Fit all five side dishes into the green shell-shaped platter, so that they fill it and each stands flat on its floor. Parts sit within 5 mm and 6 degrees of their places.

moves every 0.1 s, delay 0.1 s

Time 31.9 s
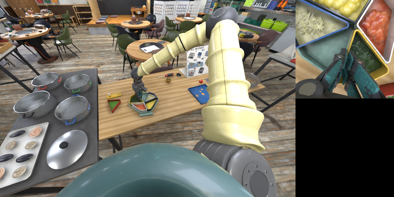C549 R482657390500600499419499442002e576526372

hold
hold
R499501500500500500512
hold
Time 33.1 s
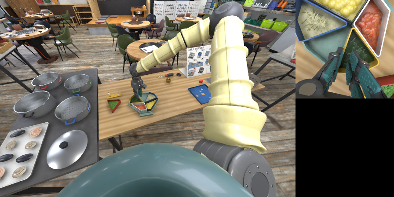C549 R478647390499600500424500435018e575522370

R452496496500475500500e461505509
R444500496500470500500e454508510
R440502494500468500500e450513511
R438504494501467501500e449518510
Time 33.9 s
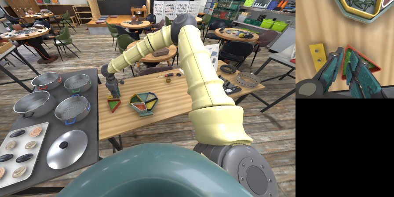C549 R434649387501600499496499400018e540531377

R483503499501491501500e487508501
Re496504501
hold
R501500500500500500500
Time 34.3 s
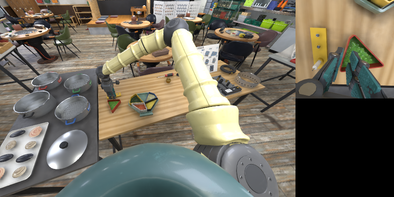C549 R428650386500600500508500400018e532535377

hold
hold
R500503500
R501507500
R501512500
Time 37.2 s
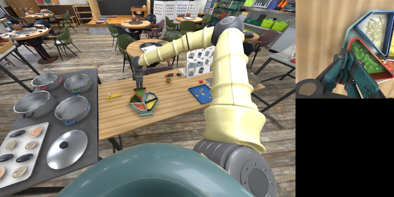C549 R485644405500600501518501402002e587533371

hold
R500500500
hold
hold
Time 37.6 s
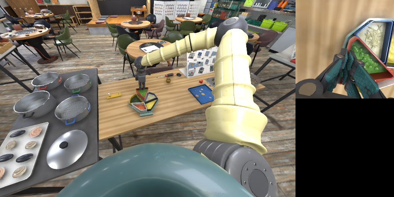C549 R489645406501600501519501402002e590533370

hold
R499501499499500500500
R499503498
R500507499
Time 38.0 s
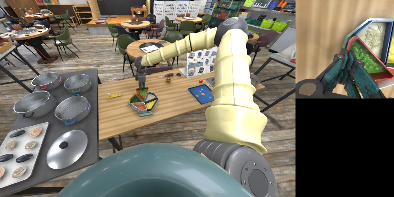C549 R489645406501600500519500402002e589534371

R500510499
R499511499
R499511499e499508503
R500512500
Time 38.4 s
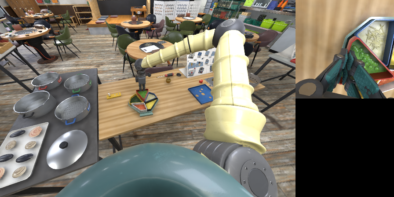C549 R489650406501600500519500402002e588535371

R500512500
R500512499
R499510499
R499507500
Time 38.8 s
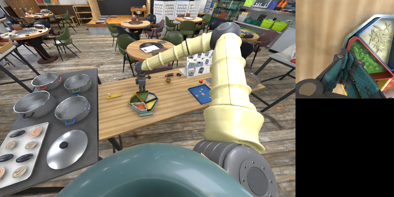C549 R489655405501600500519500402002e587538373

R500504500
hold
hold
hold
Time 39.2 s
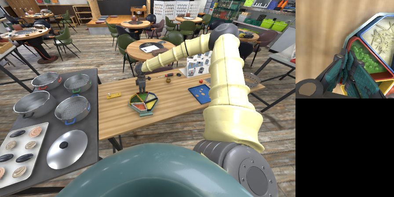C549 R489658406500600500519500402002e586539373

R500501500
R500501500500500500512
hold
hold
hold
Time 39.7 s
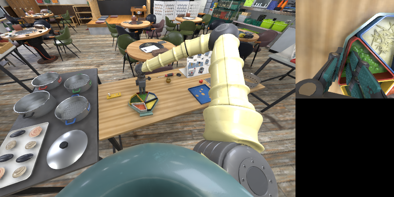C549 R489658406501600500519500402018e586539373

R499498499
R499489499
R500478498500500500540e508492495
R503464493500500500540e514487491
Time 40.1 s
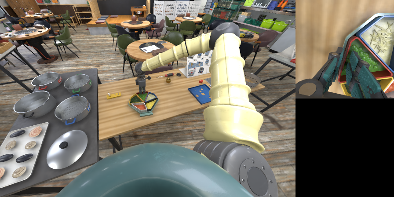C549 R489653405500600500519500402023e588537372

R506454484500500500540e520480486
R509448473500500500540e525476482
R512449466499500500540e527478480
R512456470499499499535e525480481
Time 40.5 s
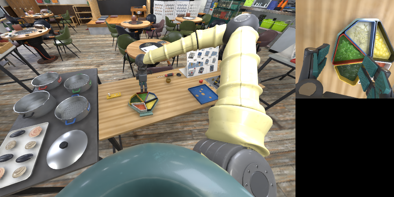C549 R492635397500600501519501402089e595530367

R509466478e516486486
R504480488
hold
hold
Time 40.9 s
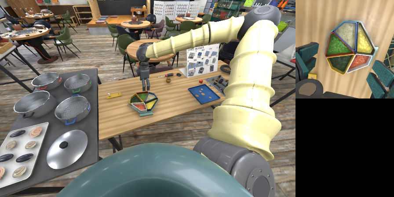C549 R495623389500600500520500402112e604524361

hold
hold
hold
hold
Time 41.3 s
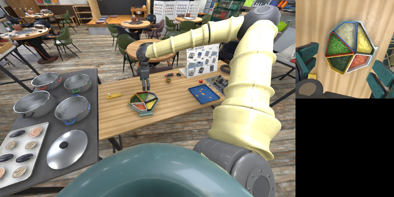C549 R495623389501600500520500402112e603524361

hold
hold
hold
hold
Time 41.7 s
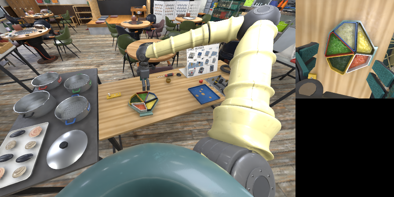C549 R495623389501600500520500402112e603524361

hold
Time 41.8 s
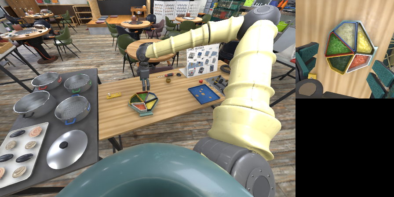C549 R495623389501600500520500402112e603524361

hold
hold
hold
hold
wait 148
done
